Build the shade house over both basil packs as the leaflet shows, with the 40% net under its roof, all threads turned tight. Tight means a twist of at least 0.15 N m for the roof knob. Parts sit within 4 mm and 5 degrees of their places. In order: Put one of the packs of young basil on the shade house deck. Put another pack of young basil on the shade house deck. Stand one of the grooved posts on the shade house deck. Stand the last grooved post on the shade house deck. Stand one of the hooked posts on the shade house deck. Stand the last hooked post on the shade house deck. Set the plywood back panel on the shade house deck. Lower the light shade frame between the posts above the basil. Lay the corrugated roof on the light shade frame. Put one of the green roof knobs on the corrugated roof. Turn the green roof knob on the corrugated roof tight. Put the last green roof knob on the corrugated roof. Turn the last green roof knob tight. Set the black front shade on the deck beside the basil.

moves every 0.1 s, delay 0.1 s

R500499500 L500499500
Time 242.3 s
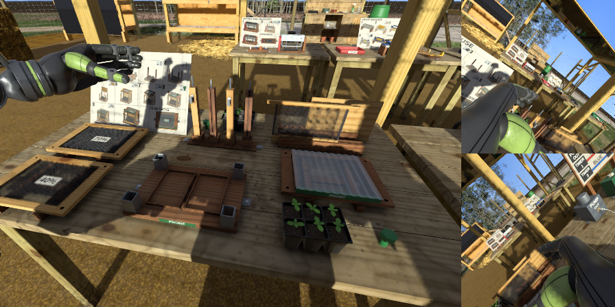C537 R587530308449519584585499552096t515488623i521606624m504606625r487607622l472604602e630575217 L448526359598514516513517402096t515512623i521394624m504394625r487393622l472396602e389589289 E512536

R500498500 L500498500
R500494500e500495500 L500494500e500495500
R500488499e500490500 L500488499e500489499
R500482499e499484500 L500482499e500483499
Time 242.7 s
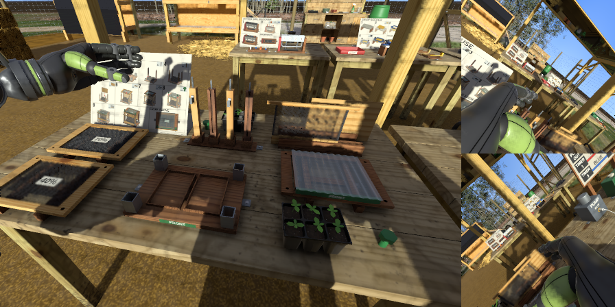C537 R587530308449519584585500552096t515488623i521606624m504606625r487607622l472604602e630576217 L448526359598514516513517402096t515512623i521394624m504394625r487393622l472396602e389589289 E512536

R500479500e500479500 L500479500e500479500
R500474500e501473499 L500475500e499476502
R500475500e502473498 L500475500e499476502
R500478500e501477499 L500477499e500478501
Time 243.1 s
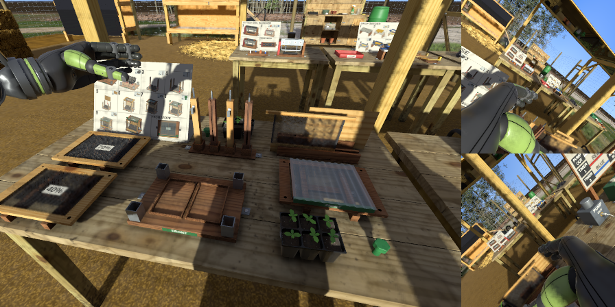C537 R587528308449519584585499552096t515488623i521606624m504606625r487607622l472604602e630575217 L448525359598514516513517402096t515512623i521394624m504394625r487393622l472396602e389589290 E512536

R500480500e500480500 L500479499e500480500
R500479499e500480500 L500479500e500480500
R500479499e500481500 L500480500e500480500
R500479500e500480500 L500479500e500480500
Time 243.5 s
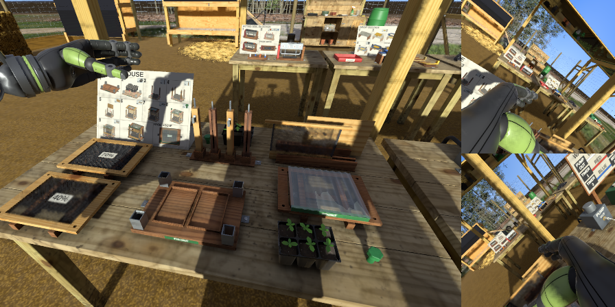C537 R587528308449519584585500552096t515488623i521606624m504606625r487607622l472604602e631574217 L448525359598514516513517402096t515512623i521394624m504394625r487393622l472396602e388588290 E512536

R500480500e500481501 L500480499e500481500
R500481499e500482500 L500481499e500482500
R500481499e500483500 L500481499e500482500
R500480499e500481500 L500479499e500481500
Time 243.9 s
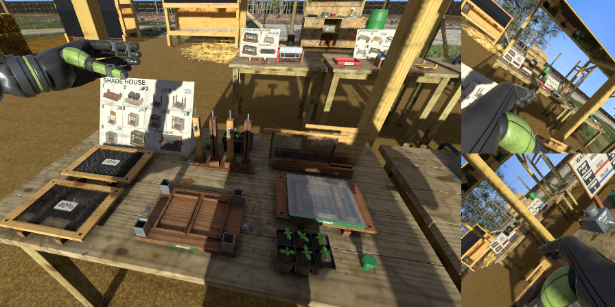C537 R587528308449519584585500552096t515488623i521606624m504606625r487607622l472604602e631573217 L448524359598514516513517402096t515512623i521394624m504394625r487393622l472396602e388588290 E512536

R500480499e500482500 L500480499e500481500
R500481499e500482500 L500481500e500481500
R500481499e500482500 L500481499e500482500
R500481499e500482500 L500481499e500482500
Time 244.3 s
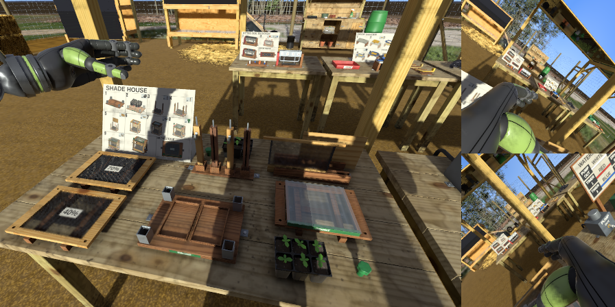C537 R587528308449519584585500552096t515488623i521606624m504606625r487607622l472604602e631573217 L448524359598514516513517402096t515512623i521394624m504394625r487393622l472396602e388588290 E512536

R500481499e500483500 L500482499e501483500
R500481499e500482500 L500481499e501481500
R500481499e499482501 L500480499e500481499
R500484499e498487502 L500483499e500483498
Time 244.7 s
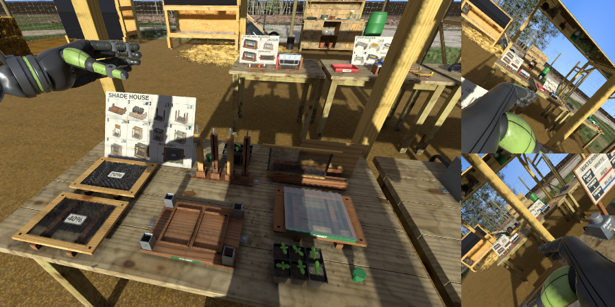C537 R587528308449519584585500552096t515488623i521606624m504606625r487607622l472604602e631574216 L448525359598514516513517402096t515512623i521394624m504394625r487393622l472396602e389588290 E512536

R500489499e498493503 L500489499e501489497
hold
L500498498
hold
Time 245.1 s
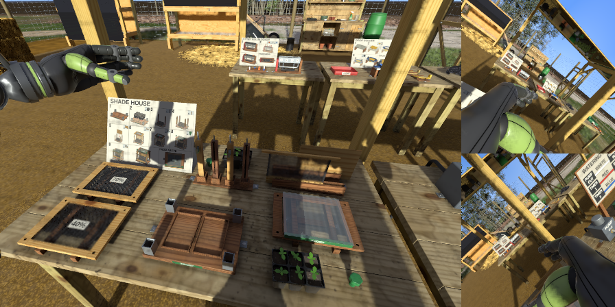C537 R587531308449519584585500552096t515488623i521606624m504606625r487607622l472604602e630576217 L448527359598514516513517402096t515512623i521394624m504394625r487393622l472396602e389589289 E512536

hold
hold
hold
B504501503
B511503508
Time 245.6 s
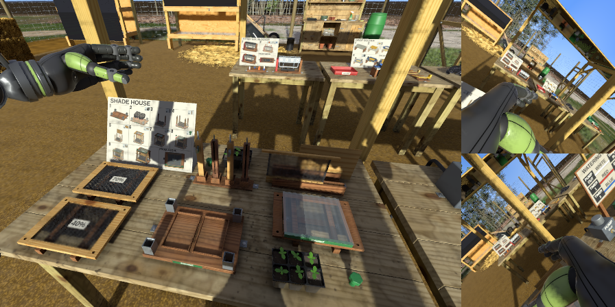C537 R587530308449519584585500552096t515488623i521606624m504606625r487607622l472604602e630576217 L448526359598514516513517402096t515512623i521394624m504394625r487393622l472396602e389589289 E512536

R499499501 B519505515
B528506521
B536508527
B542511531
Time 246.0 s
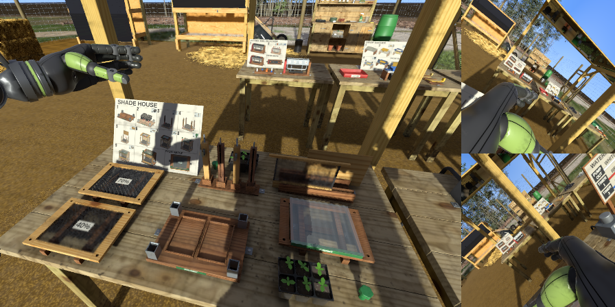C537 R587530308449518584585499552096t515488623i521606624m504606625r487607622l472604602e630575219 L448526359598514516513517402096t515512623i521394624m504394625r487393622l472396602e389589291 E512536

B547513536
B552514539
B555514542
B558515544
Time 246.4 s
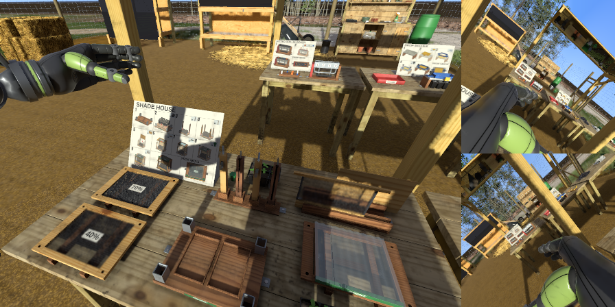C537 R587530308449519584585500552096t515488623i521606624m504606625r487607622l472604602e630575217 L448526359598514516513517402096t515512623i521394624m504394625r487393622l472396602e388589289 E512536

B559516545
B558516544
B557515543
B555514542
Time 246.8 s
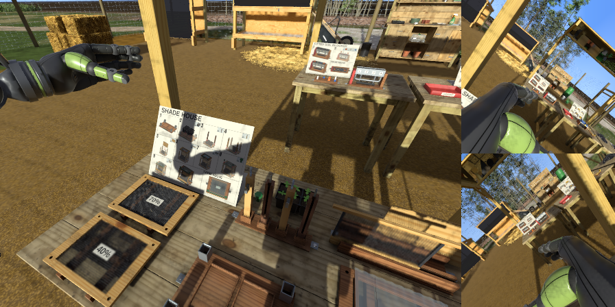C537 R587530308449519584585500552096t515488623i521606624m504606625r487607622l472604602e630575217 L448527359598514516513517402096t515512623i521394624m504394625r487393622l472396602e388589288 E512536

B551514540
B546512535
B540510530
B533508525
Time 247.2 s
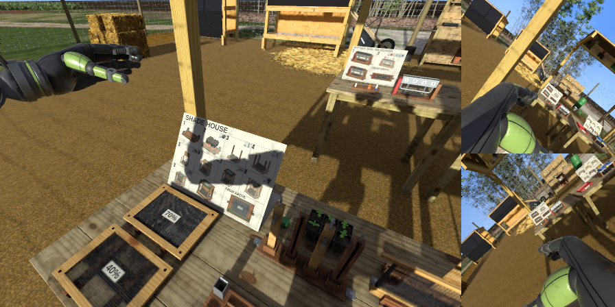C537 R587530307449519584585500552096t515488623i521606624m504606625r487607622l472604602e630575216 L448527359598514516513517402096t515512623i521394624m504394625r487393622l472396602e388589288 E512536

B526507520
B518504514
B510502507
hold
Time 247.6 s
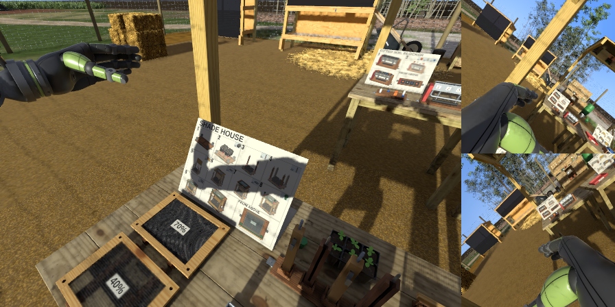C537 R587530307449519584585500552096t515488623i521606624m504606625r487607622l472604602e630575216 L447526358598514516513517402096t515512623i521394624m504394625r487393622l472396602e389589287 E512536

hold
hold
hold
hold
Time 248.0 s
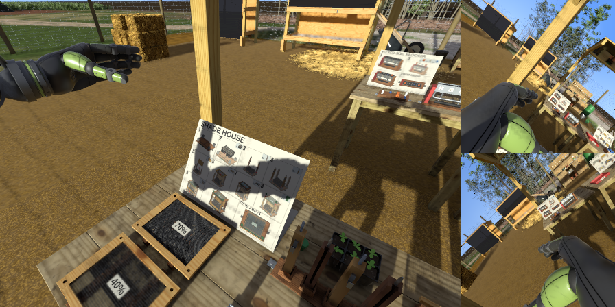C537 R587530307449519584585499552096t515488623i521606624m504606625r487607622l472604602e630575217 L448526359598514516513517402096t515512623i521394624m504394625r487393622l472396602e388589289 E512536

hold
hold
hold
hold
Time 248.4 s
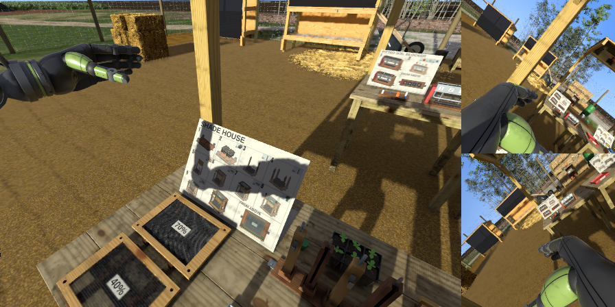C537 R587530308449519584585500552096t515488623i521606624m504606625r487607622l472604602e630575217 L448526359598514516513517402096t515512623i521394624m504394625r487393622l472396602e389589289 E512536

E492503
E469510
E435521
L500499499 E403532
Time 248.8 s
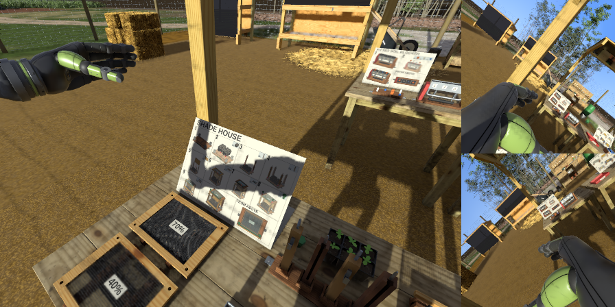C538 R584530311446519582583500555096t515488623i521606624m504606625r487607622l472604602e630575222 L443526357597514519517517403096t515512623i521394624m504394625r487393622l472396602e386588285 E510537

E383539
E380540
E394535
E425525
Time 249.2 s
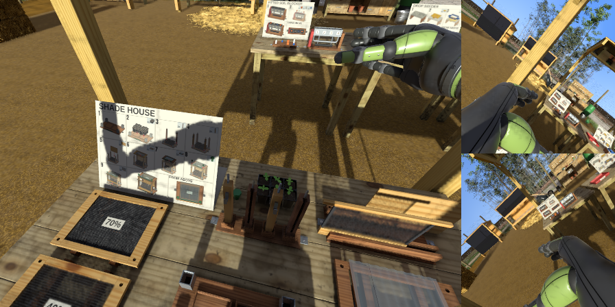C546 R539527342416519550551500586096t515488623i521606624m504606625r487607622l472604602e620572282 L392523322579514560558517420096t515512623i521394624m504394625r487393622l472396602e373585232 E484546

hold
hold
hold
hold
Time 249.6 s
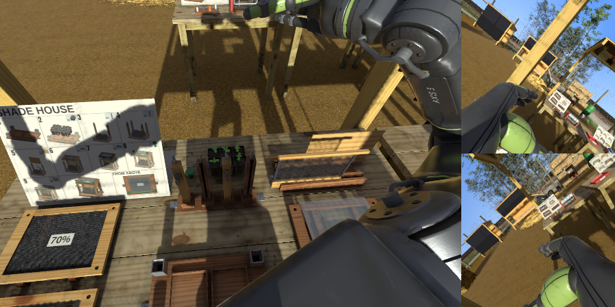C551 R510525349406519527527500596096t515488623i521606624m504606625r487607622l472604602e602570312 L372521293561514578576517437096t515512623i521394624m504394625r487393622l472396602e376583201 E470550

hold
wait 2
R498506505495500499500
R495513510490500497500
R494518513486501496500
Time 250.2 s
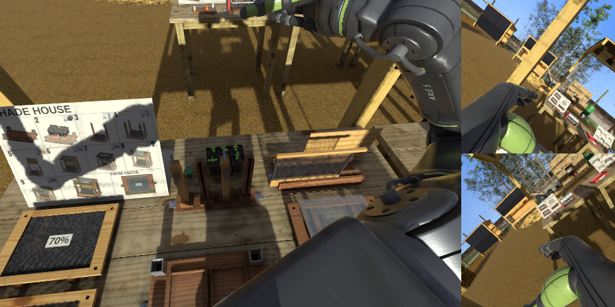C551 R508526350406520526527502596096t515488623i521606624m504606625r487607622l472604602e602569312 L372521292561514578576517438096t515512623i521394624m504394625r487393622l472396602e376583201 E469551

R495520513484502496500
R497519511484502498500e508466494
R498516509486502499500e496492506
R498516507486503499500e486512517
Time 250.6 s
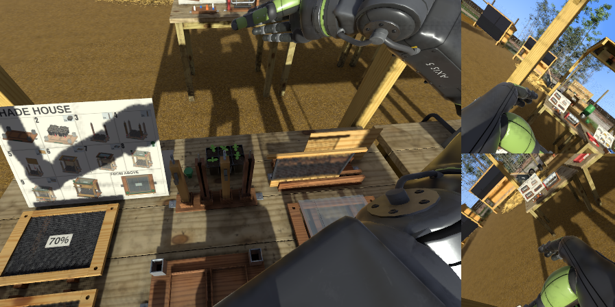C551 R506535356407530522529523593096t515488623i521606624m504606625r487607622l472604602e607555310 L372521292561514578576517438096t515512623i521394624m504394625r487393622l472396602e376583200 E469551

R497519507484503499500
R497522507483504499500
R497523506483504500500
R498522504482505500500
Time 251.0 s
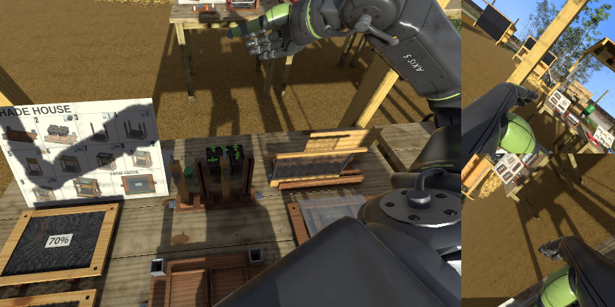C551 R505544360408536519534543584096t515488623i521606624m504606625r487607622l472604602e600560317 L372521292561514578576517438096t515512623i521394624m504394625r487393622l472396602e376583200 E469551

R499522503482506501500
R499522503483506501500
R499522502483506501500
R499522501483507502500
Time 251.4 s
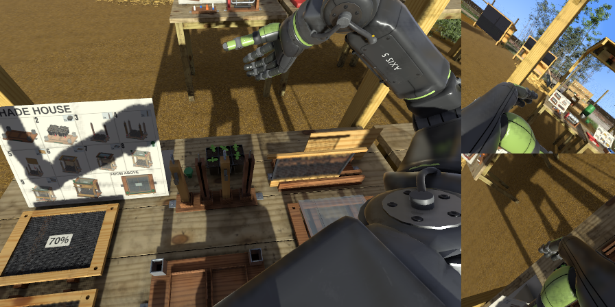C551 R504554362409539516539564566096t515488623i521606624m504606625r487607622l472604602e596564320 L372521292561514578576517438096t515512623i521394624m504394625r487393622l472396602e376583200 E469551

R500522501483508502500
R500521500483508502500
R499521499484508502500
R499521499484509501500
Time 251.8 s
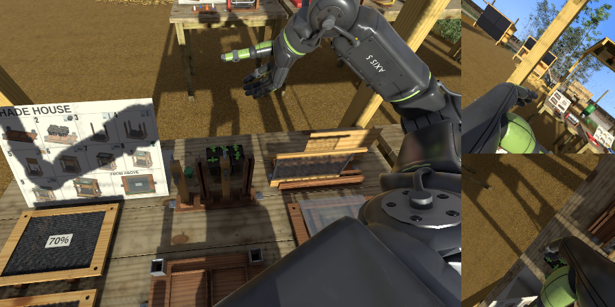C551 R503564362410540515543580543096t515488623i521606624m504606625r487607622l472604602e594567322 L372521292561514578576517438096t515512623i521394624m504394625r487393622l472396602e376583200 E469551

R500520499484509501500
R500520498484509501500
R499520498484510501500
R499519498485510501500
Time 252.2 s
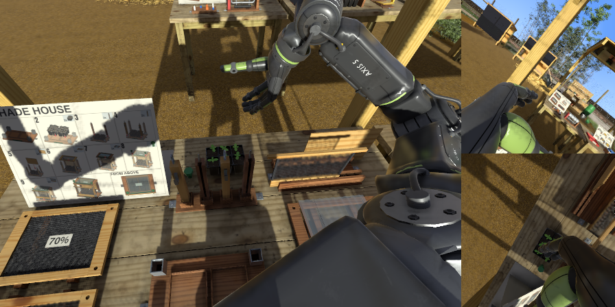C551 R503573362411542517545588516096t515488623i521606624m504606625r487607622l472604602e592570323 L372521292561514578576517438096t515512623i521394624m504394625r487393622l472396602e377583200 E469551

R499518498485510501500
R499518497485510500500
R499518497484510500500e496503502
R499518497485510500500
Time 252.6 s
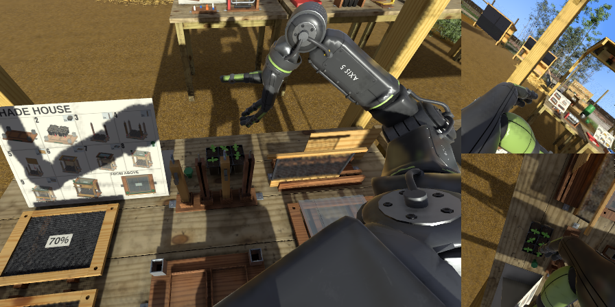C551 R502582362413546521544589488096t515488623i521606624m504606625r487607622l472604602e589573323 L372521292561514578576517438096t515512623i521394624m504394625r487393622l472396602e377583200 E469551

R499517498485511499500
R499517497485510498500
R498516497485510498500
R498516498485510498500
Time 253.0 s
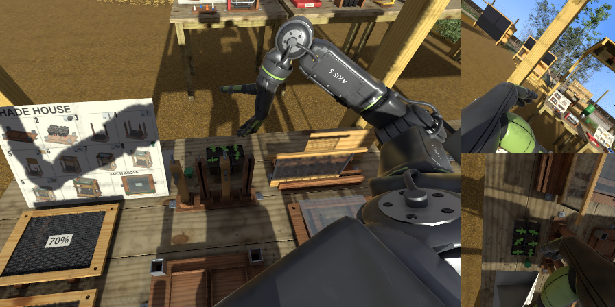C551 R501590361417552522541582461096t515488623i521606624m504606625r487607622l472604602e587575324 L372521292561514578576517438096t515512623i521394624m504394625r487393622l472396602e377583200 E469551

R498515498484510498500
R498515498484510497500
R498515498485510497500
R498515498485510497500
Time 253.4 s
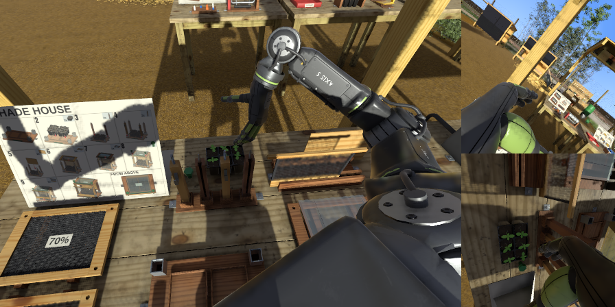C551 R500598361423560521536569437096t515488623i521606624m504606625r487607622l472604602e582578326 L372521292561514578576517438096t515512623i521394624m504394625r487393622l472396602e377583200 E469551

R498515498485509496500
R498514499485508496500
R497513499484508496500
R497514499484508496500
